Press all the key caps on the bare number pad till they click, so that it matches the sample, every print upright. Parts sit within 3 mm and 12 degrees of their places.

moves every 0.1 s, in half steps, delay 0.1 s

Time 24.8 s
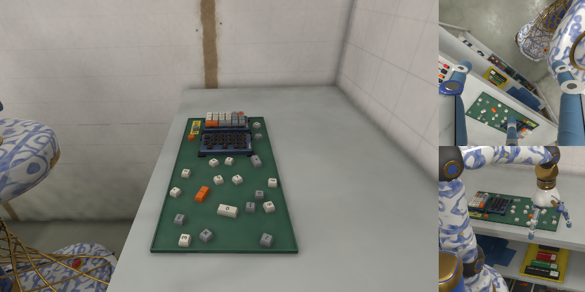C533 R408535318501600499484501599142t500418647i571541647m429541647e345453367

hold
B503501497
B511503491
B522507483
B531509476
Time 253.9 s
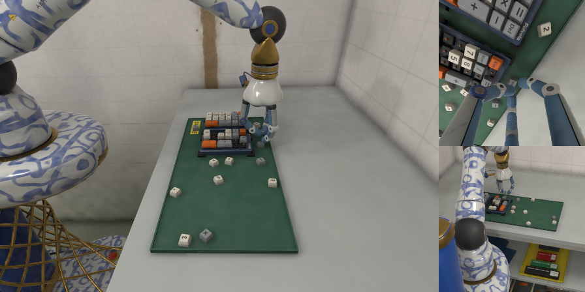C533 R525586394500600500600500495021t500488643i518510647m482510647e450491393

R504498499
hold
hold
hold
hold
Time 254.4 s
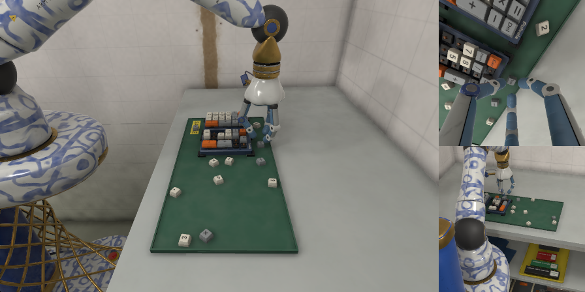C533 R526585394500600500600500495026t500479646i518511647m482510647e450492393

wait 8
R498498500500490500500t500501500i498498499m503499499
R498500500500478500500t500504499i493496497m507496497
R500500500500458500500t500501500i498498499m503499499
R500500498500440500500t500499501i501501501m499501501
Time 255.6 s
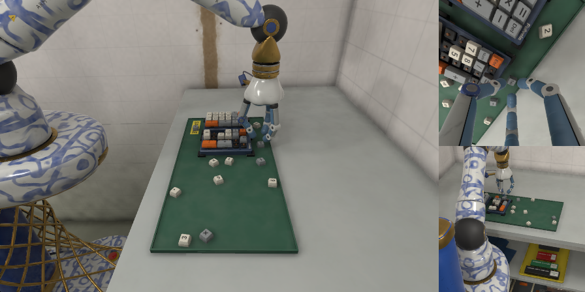C533 R526585394500600500600500507019t500482646i515508645m485508645e450491392

R500498498500424500500
R500498498500416502500
R500500498500426502500
R500502498500444500500m499500500
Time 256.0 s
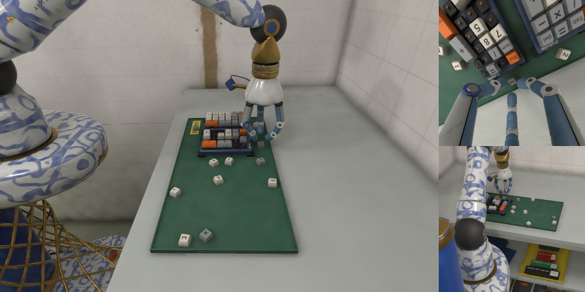C533 R526585393500600500580500560023t500480647i517510647m483510647e451491388

R500502500500466500500
R500506500500484500500
R500508500
R500506500
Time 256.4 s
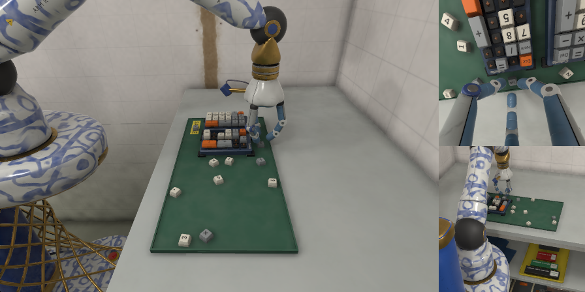C533 R526586393500600500564500577024t500480647i517510647m483510647e451491387

hold
hold
hold
R498510500
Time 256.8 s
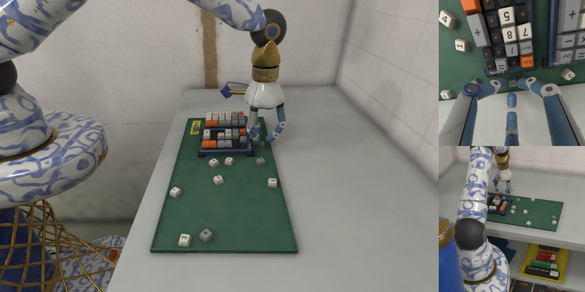C533 R526587393501600500564500577024t500480647i517510647m483510647e451491387

R498518500500502500500
R500518500
R500512500
hold
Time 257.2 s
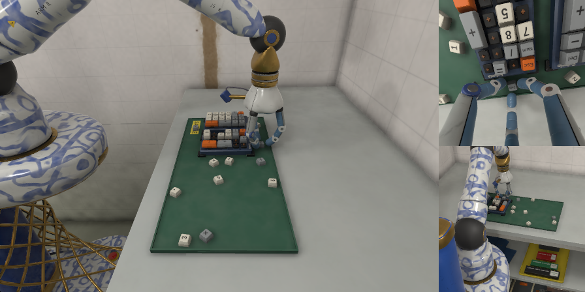C533 R526590393500600500565500576024t500480647i517510647m483510647e452493387

hold
R500500498
hold
R500500500
hold
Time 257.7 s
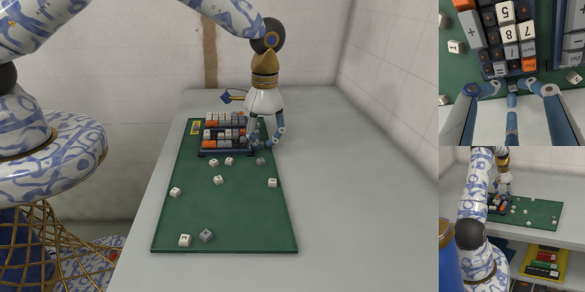C533 R526591393500600500565500576024t500480647i517510647m483510647e452493387

Rt500505500i496497500m504498500
R498500500
Rt500506500i496497500m504498500
Rt500506500i495497500m505497500
Rt500503498i497498498m503498498
Rt500503497i495497497m505497497
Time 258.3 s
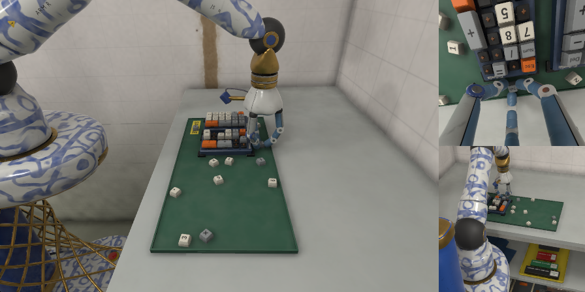C533 R525591393501600500565500576015t500485648i513508648m486508648e452492387

hold
R500498498i496498498m504498498
R500494498
R500488500
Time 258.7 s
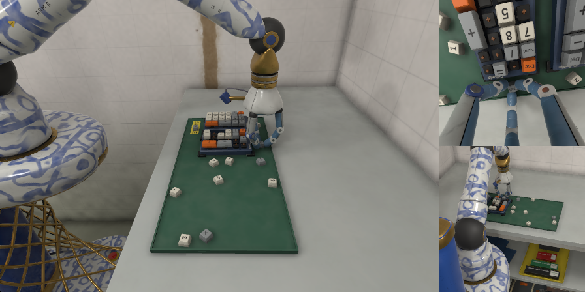C533 R525590393500600500565500576015t500484646i513508647m487508646e452492387

R500480500
R500474500
R500470500
R494470501500502502500
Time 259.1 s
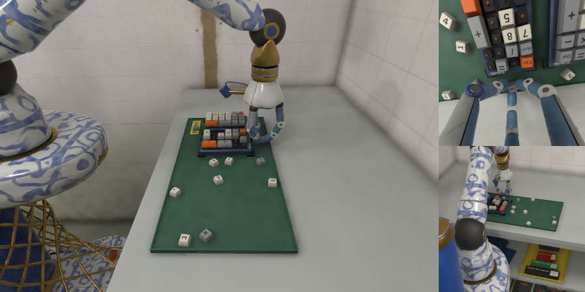C533 R525585393501600500565500576015t500485646i513508647m487508646e450490387

R486476503500504502500
R475484506500506500500
R463490509500508500500
R459496508500510500500
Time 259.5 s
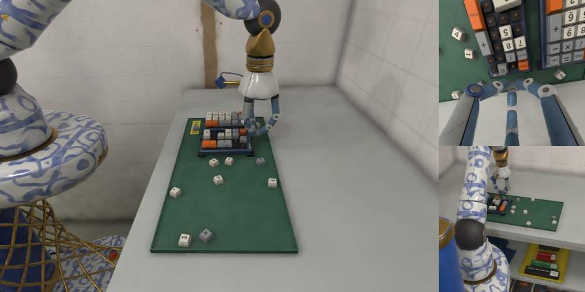C533 R520581395500600500568500573015t500485646i513508647m487508646e446484387

R463500507500508500500
R472500505500506502500
R484500504t500503499i496497498m503497498
hold
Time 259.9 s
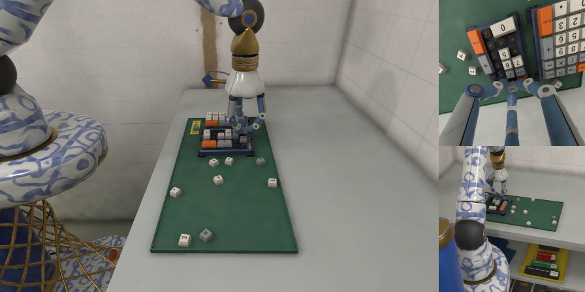C533 R514581396500600500571500570015t500485646i513508647m486508646e443480388

hold
hold
hold
R498502500
R498504500
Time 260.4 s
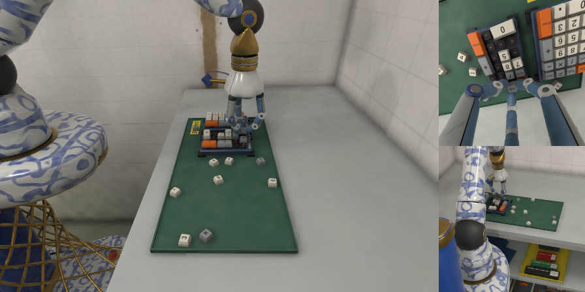C533 R514581396500600500571500570015t500484646i513507647m486507646e443480388

R500506500
hold
R500502500
hold
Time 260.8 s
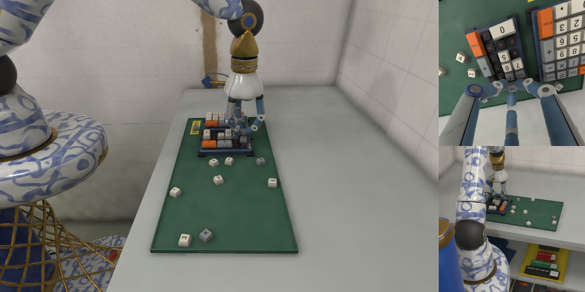C533 R514583396500600500571500570015t500484646i513507647m486507646e443481388

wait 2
Rt500502499i498499499m502499499
Rt500501500i499500500m501500500
R500498500t500499500i501500500m499500500
Rt500498500i502501500m498501500
Rt500497500i502501500
Rt500498500
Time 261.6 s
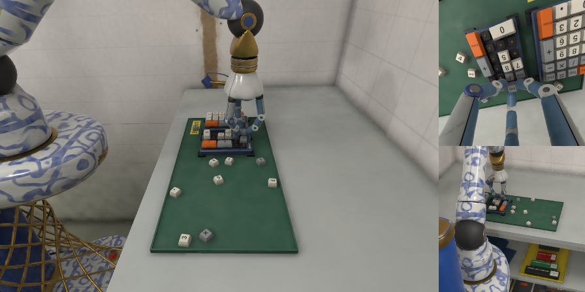C533 R514582396500600500571500570019t500482647i515508647m485508646e443481388

Ri502501500
Rm499501500
R500498498
R500494498
R500494500
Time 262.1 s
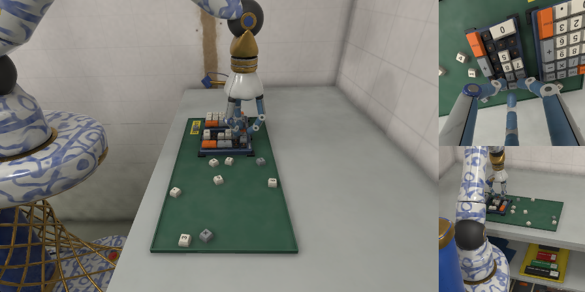C533 R514582396500600500571500570022t500481647i517509647m483509646e443480388

hold
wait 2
R502500500t500505500i495498500m504498500
R502500501
Rt500505500i495497500m504498500
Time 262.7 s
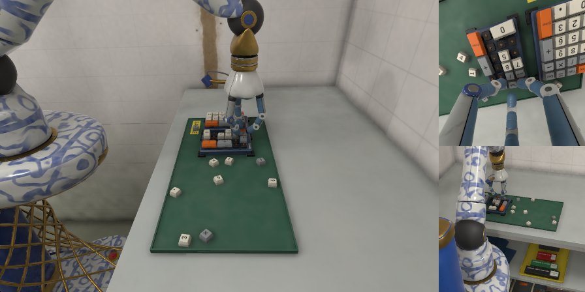C533 R514582396500600500571500570019t500483647i515509647m485509647e443481388

Rt500505500i495497500m504498500
R500502500t500505500i495497500m504498500
Rt500505500i495497500m504497500
R500504500t500505500i495497500m504497500
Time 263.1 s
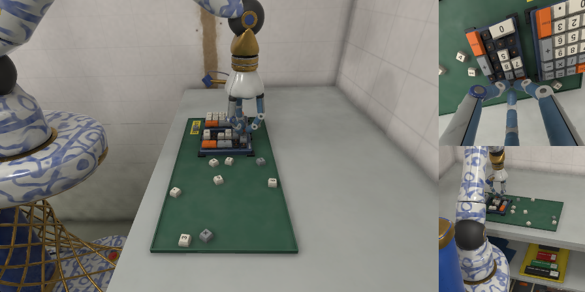C533 R514582396500600500571500570007t500489647i509505647m489506647e443481388

R500506500t500505500i495497500m504497500
R500504500500488500500t500505500i496498499m505498500
R500502500500476500500t500502499m502499499
R500504500500472500500t500507497i492495496m507496496
